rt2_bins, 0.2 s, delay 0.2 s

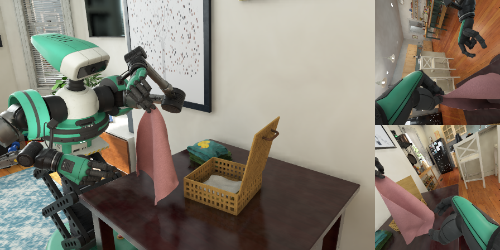R 517 -156 939, 10 88 -46, 99 -11 2, 41, tips 15 19 125, 23 75 125, 6 75 125, -10 40 66, -21 39 60. L 577 -13 1113, 66 13 -74, -30 95 -9, 0, tips 13 -40 125, 24 -49 125, 4 -48 125, -10 -43 56, -22 -42 51. Camera 1264 -603 1352, -63 71 -32, 75 66 -3

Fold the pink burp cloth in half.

0 125 125 120 143 127 123 146 128 128 128 128 128 128 128 128 128 128 128 128 128 128 128 128 128 128 128 128 128 255 128 128 128 128 128 128 128 128 128 128 128 128 128 128 128
